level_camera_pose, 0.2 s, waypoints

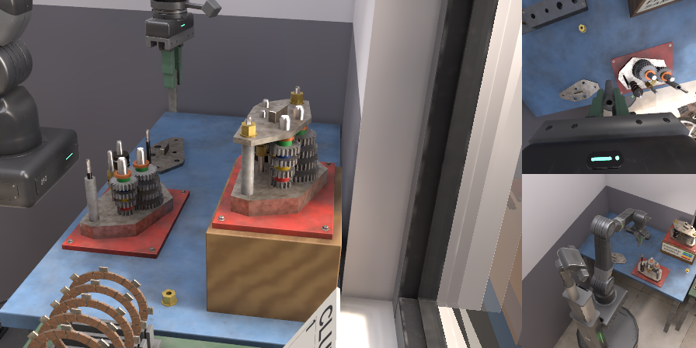R -160 324 1078, 0 100 1, -31 1 -95, 17. Base. Camera 566, 1 44 90, 100 -3 0
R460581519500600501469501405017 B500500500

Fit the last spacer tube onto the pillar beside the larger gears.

R451583510500600500469500405000
